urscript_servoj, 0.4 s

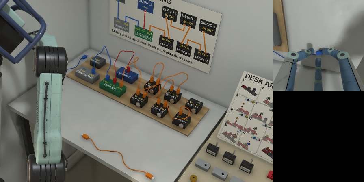R joints -51 12 95 -21 63 -98, 362 341 63, 13 -5 -99, -91 40 -14, 27, tips 0 -22 147, 18 11 146, -19 11 147. Torso joints 55. Base. Camera -564 -673 1152, 66 40 -64, 56 -83 5
servoj([-0.8857, 0.2105, 1.6555, -0.3585, 1.1037, -1.7033])
rq_move(206)
set_thumb([0.000, -0.022, 0.147])
set_index([0.018, 0.011, 0.146])
set_middle([-0.019, 0.011, 0.147])
set_torso([0.055])
set_base([0.000, 0.000, 0.0000])

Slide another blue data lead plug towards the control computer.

servoj([-0.8552, 0.2230, 1.6078, -0.2990, 1.1674, -1.4691])
set_index([0.019, 0.011, 0.147])
set_middle([-0.019, 0.010, 0.147])
set_base([0.000, 0.000, 0.0004])
